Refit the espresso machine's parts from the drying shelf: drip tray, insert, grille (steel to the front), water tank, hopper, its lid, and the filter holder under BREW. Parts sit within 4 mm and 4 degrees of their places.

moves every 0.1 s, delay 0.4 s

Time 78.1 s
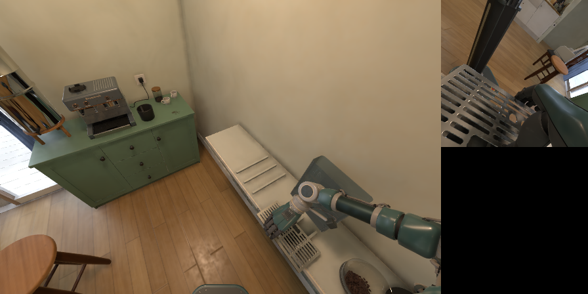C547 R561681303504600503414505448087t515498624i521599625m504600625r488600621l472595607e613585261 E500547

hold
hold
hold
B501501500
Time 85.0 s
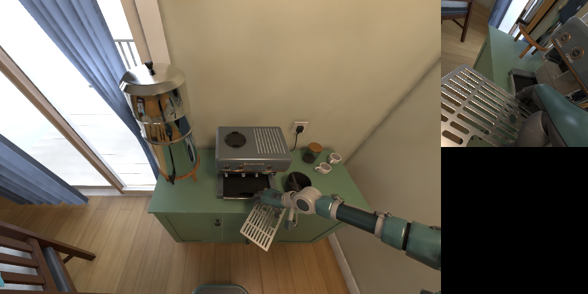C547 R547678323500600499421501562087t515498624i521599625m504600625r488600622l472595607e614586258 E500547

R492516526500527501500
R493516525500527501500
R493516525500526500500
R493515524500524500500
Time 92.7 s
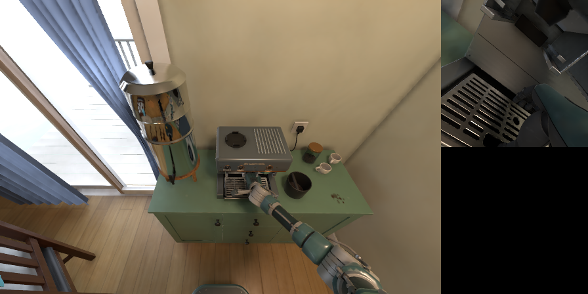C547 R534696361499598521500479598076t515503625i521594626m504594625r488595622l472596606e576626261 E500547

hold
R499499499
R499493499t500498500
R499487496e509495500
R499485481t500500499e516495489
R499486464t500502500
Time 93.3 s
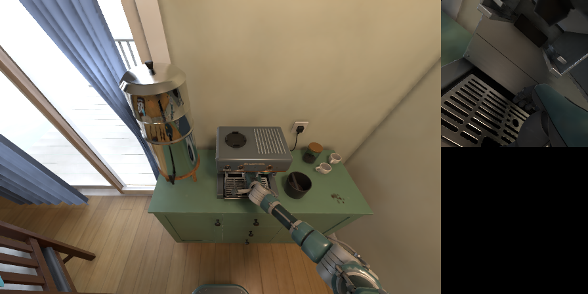C547 R534696362499598521500479598081t515498624i521594626m504594625r488595622l472596606e576625262 E500547

R498488452t500502500
R498488448
R499485449t500501500
R499478452501500499500t500503500i500498500m500497500r500497500l500489503e522490467
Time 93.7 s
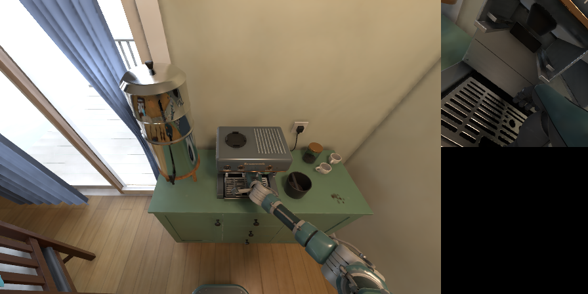C547 R534692359499598521500479598083t515497624i521594626m504594625r488595622l472596606e579624259 E500547

R500467460503501499500t500509500i500492500m500491500r500491500l500484503
R500458468504501500500t500513500i500489500m500488500r500488500l501482502
R501452477504501500500t500512500i500489500m500488500r500488500l500487500
R502450485504501500500t500511500i500489500m500488500r500488500l500489500e519483493
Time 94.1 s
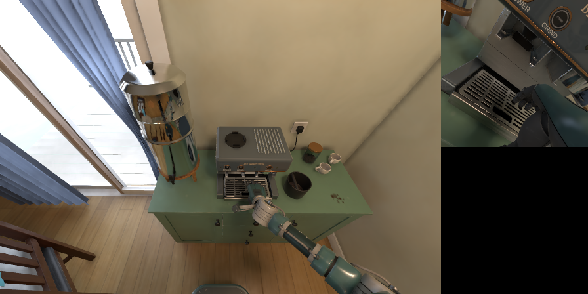C547 R534686339499598521500479598081t515499624i521594626m504594625r488595622l472596606e588623244 E500547

R502448495504501500500t500511500i500488500m500488500r500488500l500488500e516485502
R502448504505502499500t500510500i500488500m500488500r500488500l500495500e512488508
R501449511505502499500t500510500i500487500m500488500r500488500l500495500
R502450517504501499500t500510500i500489500m500493500r500495500
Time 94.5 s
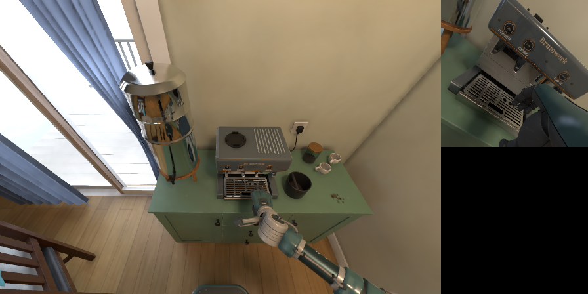C547 R535669325500596526501474596058t515511624i521584626m504583625r488583622l473576609e596618234 E500547

R502451520504501500500t500509500i500494500m500495500r500495500
R502451522505501500500t500504500i500497500m500497500r500497500
R501452522505501500500t500500499i500498500m500499500
R501452522504502500500t500506498i500495498m500498499e499493531
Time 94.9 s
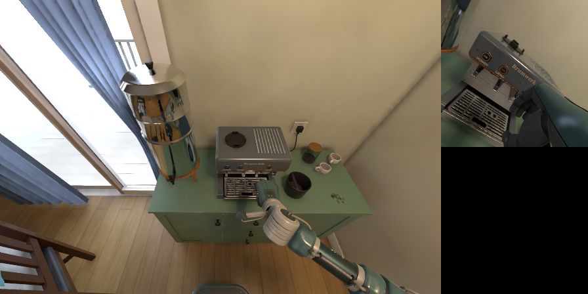C547 R536647327501594533504467594031t515523624i521569626m504568625r488568622l472567609e601613237 E500547

R502452522504502499500t500502500i500499500m500499500
R502455521504501499500t500505499i500498499
R500471512503501500500t501510497i500495498m500497499
R499489503t500499501i500502500m500500501
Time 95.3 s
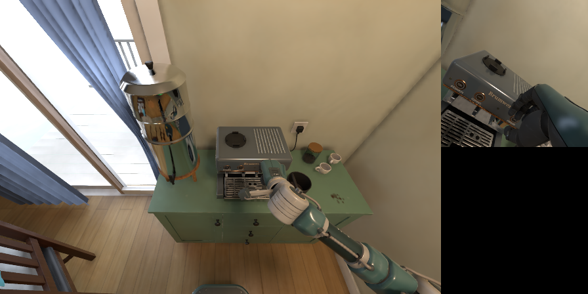C547 R538627336502592539505461592018t515530624i521562626m504563625r488563622l472565609e601612247 E500547

Rm500501500
hold
R499500499i500501501
hold
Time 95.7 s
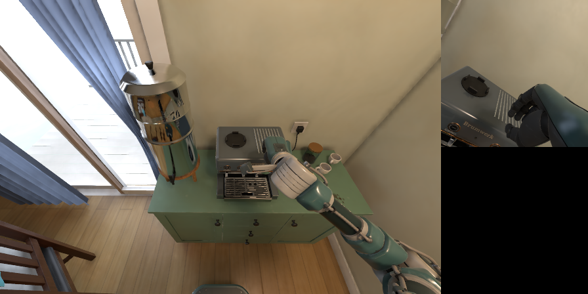C547 R539609345503590543507457590009t515536623i521558624m504561625r488563622l472565609e599609258 E500547

R499500500
R498500500
hold
hold
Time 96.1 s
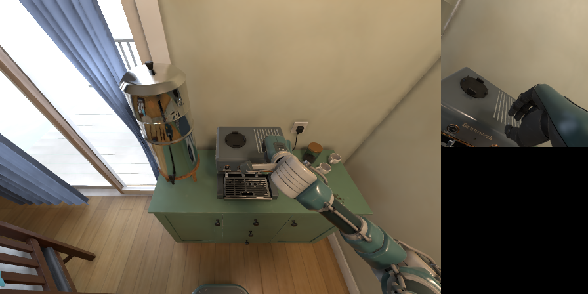C547 R539609345503590544507456590015t515532625i521562625m504562625r488563622l472565609e599609259 E500547

R499500499
hold
B499499498
B498496492
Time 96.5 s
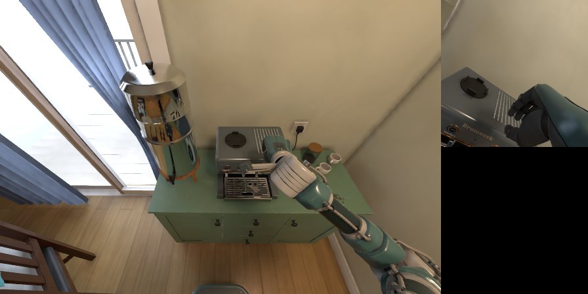C547 R539609345503590544507456590015t515532625i521562626m504562625r488563622l472565609e599609259 E500547

B497491484
B495485475
B492481467
B490477459
B488473452
B487469445
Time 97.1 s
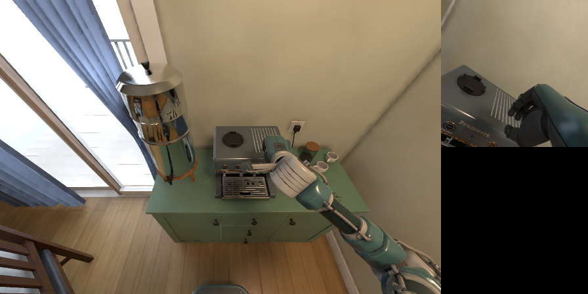C547 R539609345503590544507456590015t515532625i521562626m504562625r488563622l472565609e600609258 E500547

B485466439
B483463434
B482461429
B481459424
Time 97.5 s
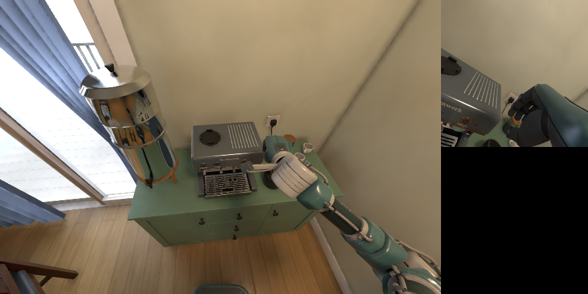C547 R539609345503590544507456590015t515532625i521562626m504562625r488563622l472565609e600609258 E500547

B480457421
B479455419
B478454417
B478454416
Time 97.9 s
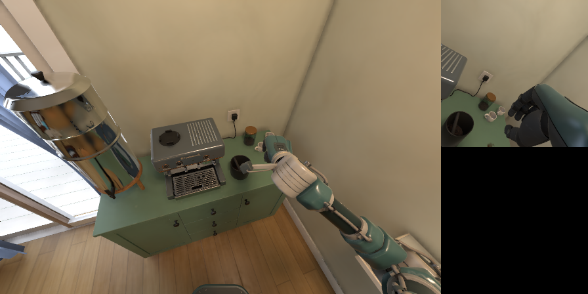C547 R539609345503590544507456590015t515532625i521562626m504562625r488563622l472565609e599609258 E500547

B478455416
B479455417
B479456419
B480457422
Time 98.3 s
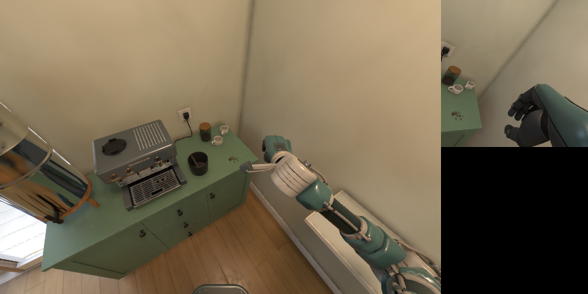C547 R539609345503590544507456590015t515532625i521562626m504562625r488563622l472565609e599609258 E500547

B481459426
B482462430
B484465435
B486467441
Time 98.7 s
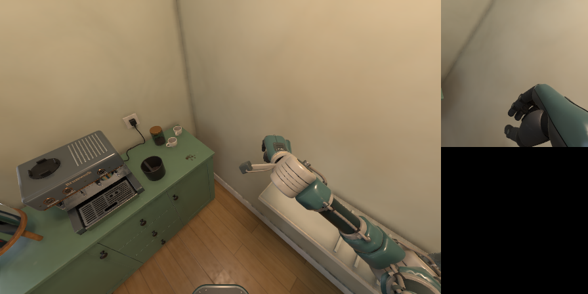C547 R538609345503590544507456590015t515532625i521562626m504562625r488563622l472565609e598609259 E500547

B487470448
B489474455
B491479462
B493484469
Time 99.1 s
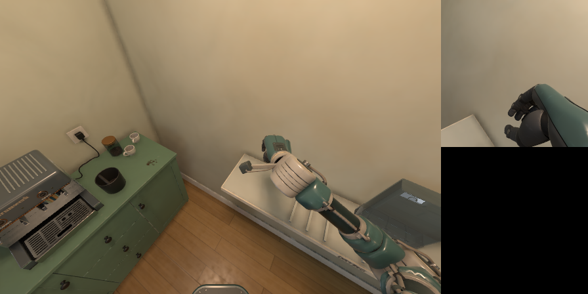C547 R538609345503590544507456590015t515532625i521562626m504562625r488563622l472565609e598610259 E500547

B495488477
B497492486
B499496494
B503495494
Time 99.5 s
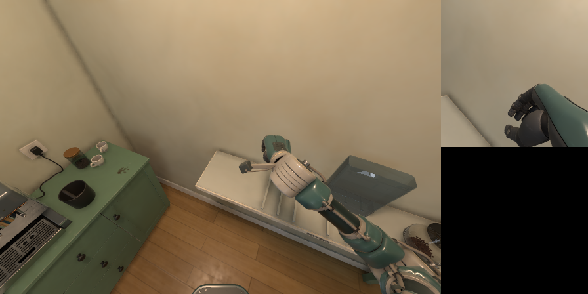C547 R538609345503590544507456590015t515532625i521562626m504562625r488563622l472565609e598610259 E500547

B507487486
B512476475
B516467465
B520460458
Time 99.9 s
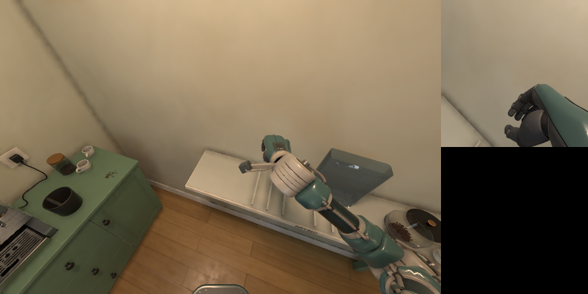C547 R538609345503590544507456590015t515532625i521561626m504562625r488563622l472565609e598610260 E500547

B522455452
B523453450
B522453450
B521456452
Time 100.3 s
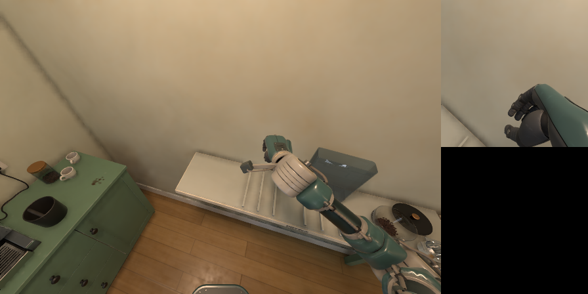C547 R540609345504590544507456590015t515532625i521561626m504562625r488563622l472565609e601609259 E500547

B519460456
B516466463
B512474472
B508483482
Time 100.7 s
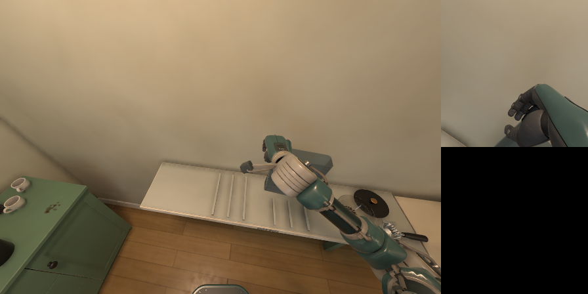C547 R539609345503590544507456590015t515532625i521562626m504562625r488563622l472565609e599609258 E500547

B504493492
hold
hold
R500500520500501500500 B500499500
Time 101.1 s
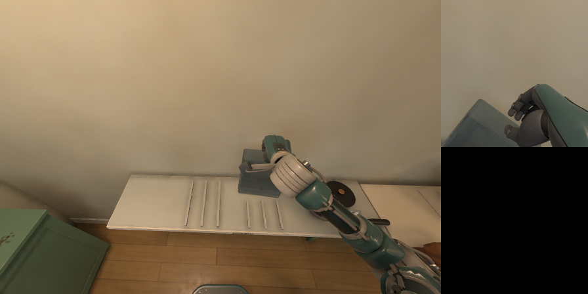C547 R538609345503590544507456590015t515532625i521562626m504562625r488563622l472565609e597610258 E500547

R503501538
R502501531
hold
R498498498
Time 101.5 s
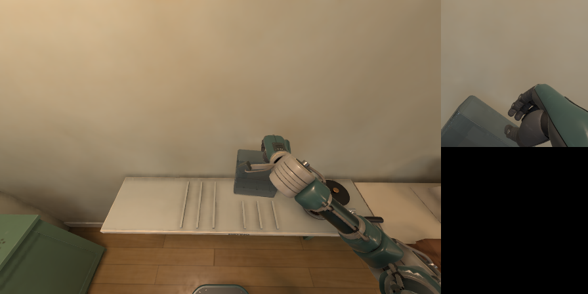C547 R538609345503590544507456590015t515532625i521561626m504562625r488563622l472565609e598610259 E500547

hold
hold
hold
R501509500
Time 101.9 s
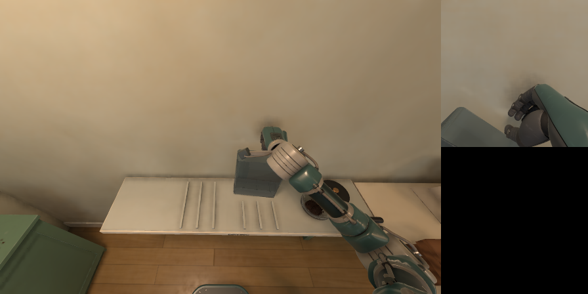C547 R539610356503590543508457590015t515532625i521561626m504562625r488563622l472565609e595610264 E500547

R502517500
R501519499
R500516499
R499516499
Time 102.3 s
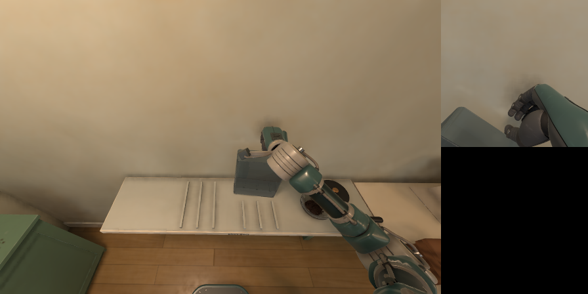C547 R539610356503590544508456590015t515532625i521561626m504562625r488563622l472565609e595610265 E500547

R498515499499500500500e502501495
R498512497495500500500
R499508495490499500500
R499505493485498501500
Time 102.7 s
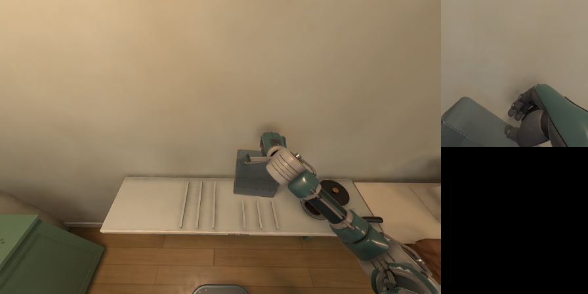C547 R540617356503590544508456590015t515532625i521561626m504562625r488563622l472565609e595612261 E500547

R498504492483498501500
R498504491482498501500
R497503491483497502500i500499499m500499500
R498501494489498501500
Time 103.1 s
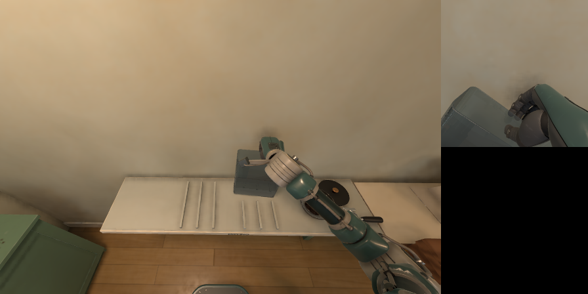C547 R540622355503593537508463593015t515532625i521561626m504562625r488563622l472565609e596612261 E500547

hold
R499500498499500500500
hold
Rt500506500i500501500m500495500r500495500l500494500
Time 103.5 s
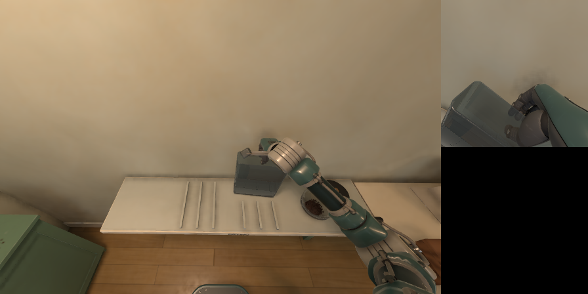C547 R539624351500599512505488599015t515532625i521563626m504562625r488563622l472565609e595609267 E500547

hold
Rt500506500m500501500r500495500l500494500
Rt500505500r500495500l500494500
Rt500505500r500497500l500494500
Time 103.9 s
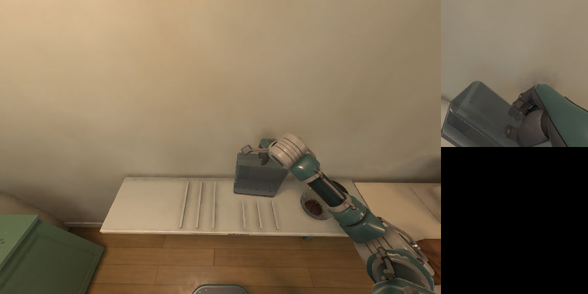C547 R539625350500600508504492600015t515532625i521562625m504562625r488563622l472565609e595608268 E500547

Rt500504499i500498500m500497500r500498499l500501500
Rt502517493i499491497m500493498r500497499l500502500
Rt504530484i499483494m500489496r500495498
Rt506537476i499479491m501487495r501494497
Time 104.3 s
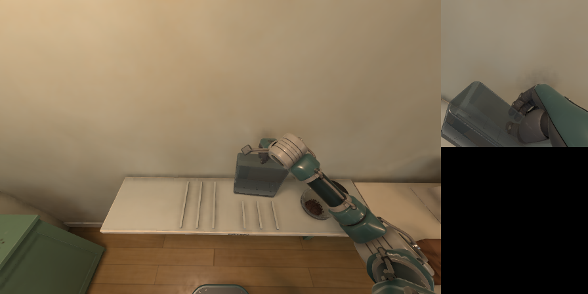C547 R539625350500600508504492600009t515539625i521563625m504561625r488558622l472557609e595608268 E500547

Rt505535477m501488495r501493497
hold
hold
Rt505534478
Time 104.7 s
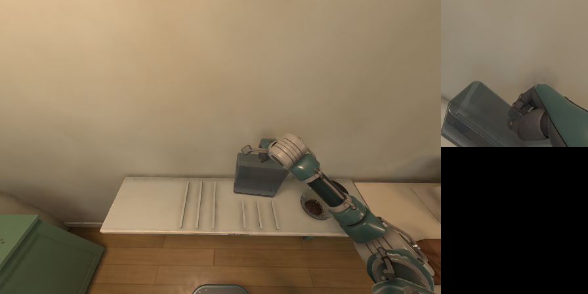C547 R539625350500600508504492600000t516546623i520559624m504558625r487557622l472557610e595608268 E500547

hold
R498497498
hold
hold
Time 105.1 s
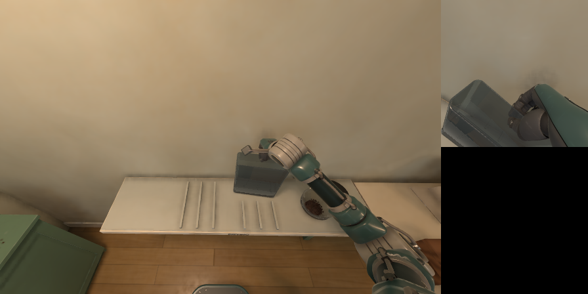C547 R539625350500600508504492600000t516547622i520559624m504558625r488556621l472557610e595608268 E500547

hold
R498492495497500500500
R497486492493500500500
R497482492491500500500
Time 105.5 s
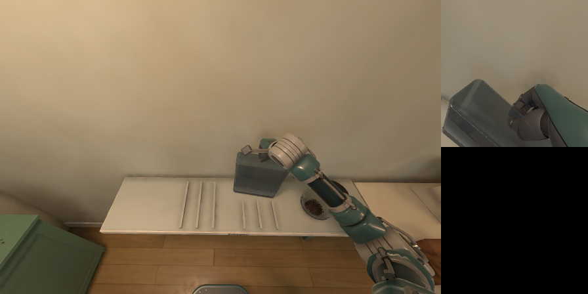C547 R539625350500600508504492600000t516547622i520559624m504557625r488555621l472557610e595608268 E500547

R498478491491500500500t503534478i500479491r500498499
R498478489491500500500
R497479486491500501500
R497481483491500501500e500490511
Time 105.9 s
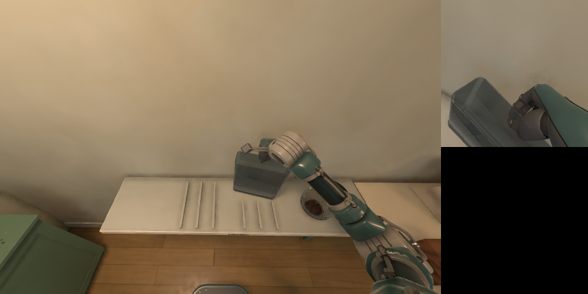C547 R539623348500600503504497600000t517547623i520560624m504556625r488552620l472557610e594607270 E500547

R497479481492500500500e506485510
R497476479493500500500e512477510
R498473479493500500500r500499500e515470511
R500465482494499500500e518461512
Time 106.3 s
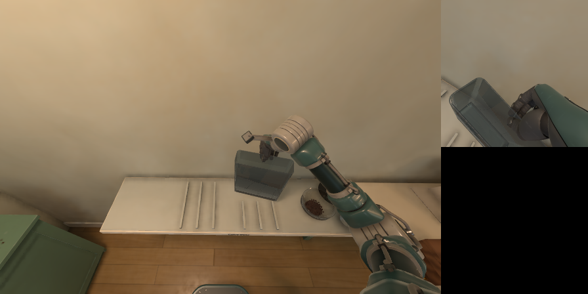C547 R538616343499599490504510599000t517546623i521559624m504556625r488552620l472557610e593604275 E500547

R502457487495498500500e519454512
R505450491497498500500e518450510
R506447494498497500500e516449507
R506446496499497500500t501534478m500489494r501500500e514449504
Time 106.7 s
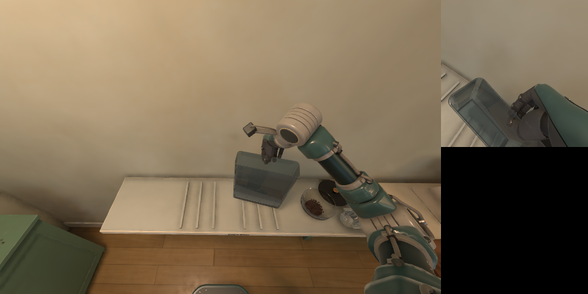C547 R537607335498598480503520598000t517546623i521559624m504557625r488552620l472557610e597596280 E500547

R506446497499497500500e511449502
R506446496499497500500
R506445495499497500500r500499500
R506445496499497500500
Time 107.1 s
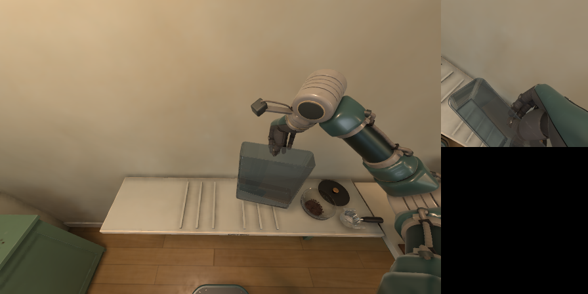C547 R540589331500597476500524597000t517546623i521559624m504557625r488552621l472557610e604576284 E500547

R505450496499497500500e511443484
R503467497e514450479
hold
hold
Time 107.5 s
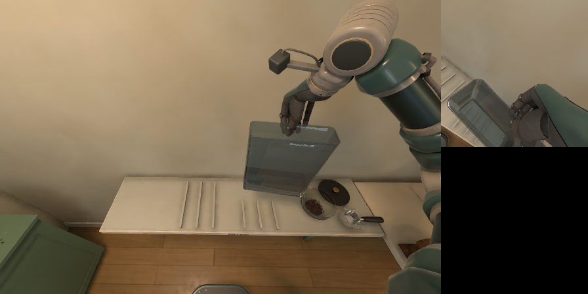C547 R543566330501597475496525597000t517546623i521559624m503557625r488553621l472557610e605558286 E500547

R498498501499500500500
B500501500
B501505506
B501514516
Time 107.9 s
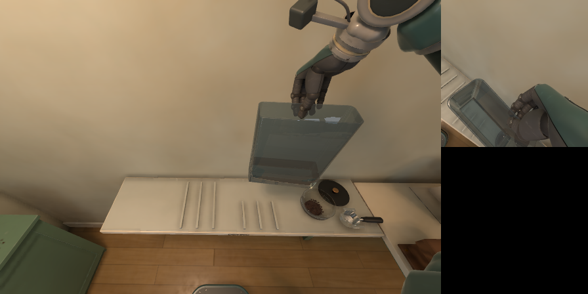C547 R545554329502597475493525597000t517546623i521559624m503556625r488553621l472557610e608543282 E500547

Rt500534478r499500500 B501525529
B500535541
B500544551
R495497499499500500500 B500551560
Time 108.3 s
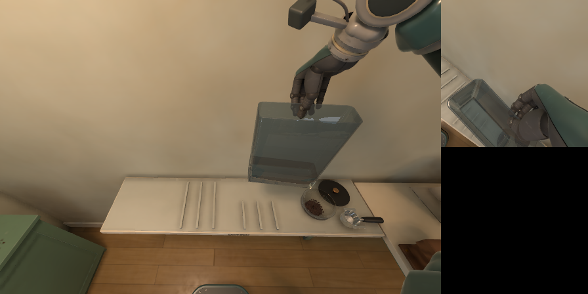C547 R545554329502597475493525596000t517546623i521559625m503557625r488553621l472557610e607543282 E500547

B500557567
B500561572
B499564576
B499566578
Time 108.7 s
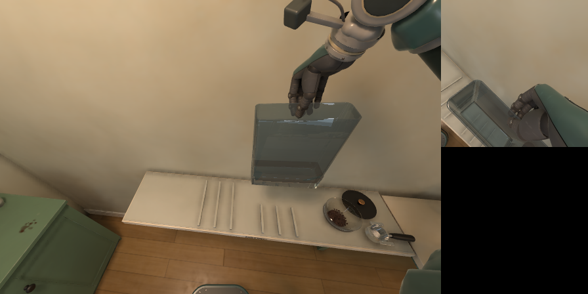C547 R543554329502597475493526596000t517546623i521559624m503557624r487553621l472557610e605543283 E500547

B498567579
B499565577
B499562574
Rt499534478 B499557568
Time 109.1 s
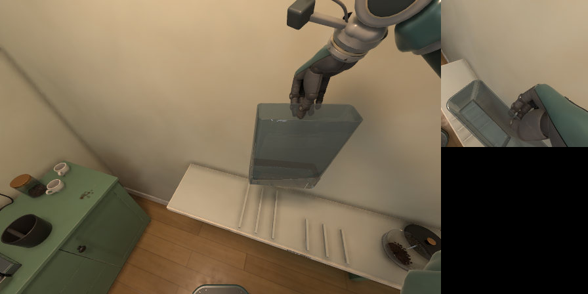C547 R544554329502597474493526596000t517546623i521559624m503557624r487554621l472557610e607543282 E500547

B499551560
B500543551
B501535542
B501526532
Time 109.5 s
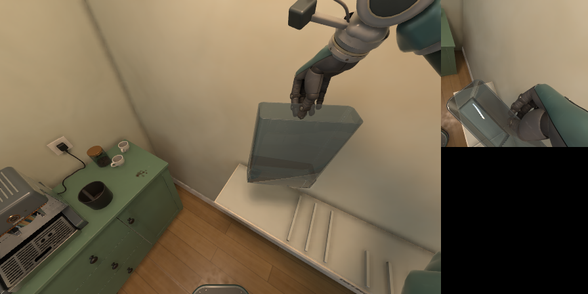C547 R545554328502597474493526596000t516546623i521559624m503557624r487554621l472557610e608543281 E500547

Rm502488494 B501516520
B501507508
B502505506
B506511514
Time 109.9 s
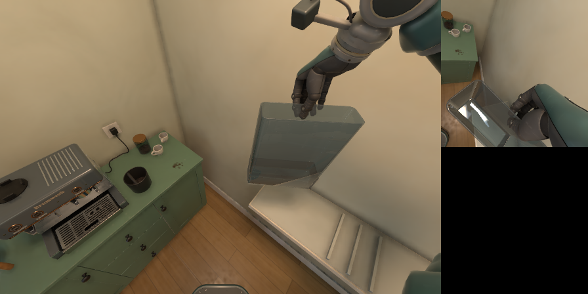C547 R546554329502597474493526596000t516546623i521559624m503557625r487554621l472557610e609544281 E500547

B510522526
B514532538
B517541548
B520548557
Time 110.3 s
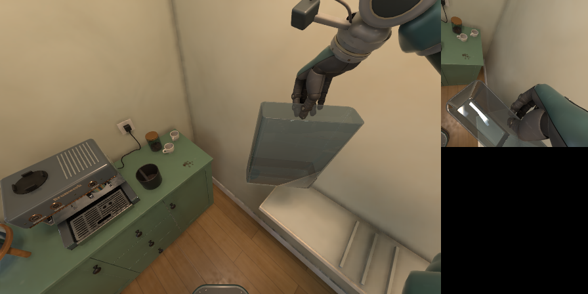C547 R546554329501597474493526596000t516546623i521559624m504557625r487554622l472557610e608544282 E500547

B522554563
B524558568
B525561572
B525563575
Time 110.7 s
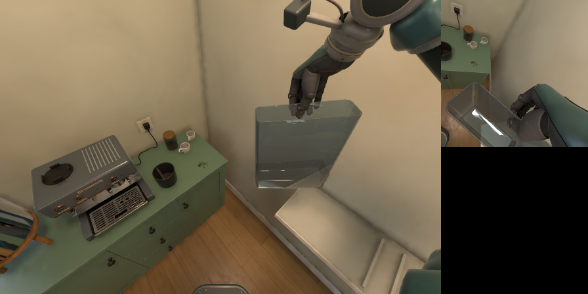C547 R543554330502597474493526596000t516545623i521559624m504557624r487554621l472557610e605543284 E500547

Rt499534479r501497499 B525564577
B525564577
B525563575
B524560571
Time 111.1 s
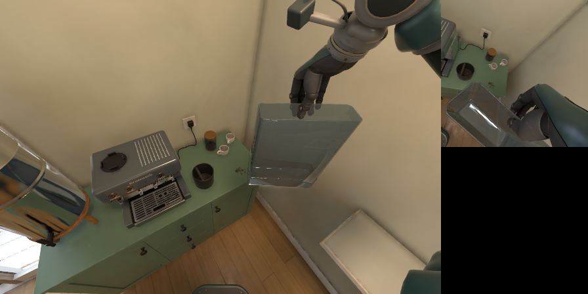C547 R544554329502597474493526596000t516545623i521559624m504557625r487555622l472557610e607543282 E500547

B522555565
B520549559
B518542551
B515534542
